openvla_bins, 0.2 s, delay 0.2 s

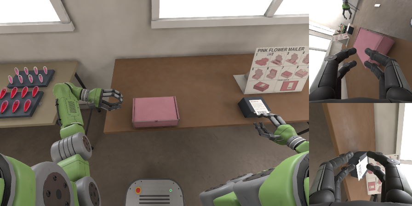R 547 89 689, -19 -46 87, 7 -89 -45, 31, tips 18 -24 146, 18 23 145, -18 23 145, -18 -22 146. L -183 -7 706, 93 18 32, -33 80 49, 19, tips 19 17 146, 18 -18 146, -18 -17 146, -18 17 146. Base. Head 0 55. Camera 1502, 0 -57 -82

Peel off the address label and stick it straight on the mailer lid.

142 133 129 136 135 128 36 128 129 128 128 127 129 128 127 129 128 127 128 129 128 128 128 128 128 38 128 128 128 128 128 128 128 128 128 128 128 128 128 128 128 128 128
